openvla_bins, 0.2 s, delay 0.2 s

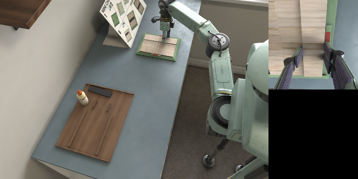R 191 -317 1359, 8 56 83, 30 -81 51, 47. Base. Camera 1031, -8 -53 -84

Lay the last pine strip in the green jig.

128 128 128 126 128 128 122 128 128 128
